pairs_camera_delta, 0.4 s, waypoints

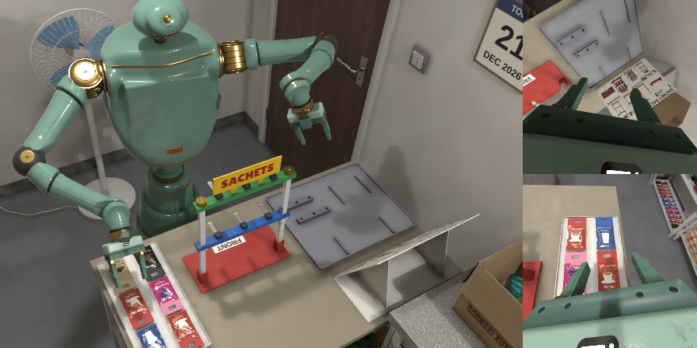R -389 315 1642, 23 97 1, -78 19 -59, 75. L 176 -116 1781, 36 71 60, 92 -16 -36, 77. Base. Camera 1543, 7 -71 -70

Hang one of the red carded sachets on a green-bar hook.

R: position x=+4 y=+76 z=+59 rotation rx=+15.8 ry=+8.7 rz=+0.5 | L: position x=+0 y=+0 z=+0 | base forward=+0 left=+0 turn_left=+0.0
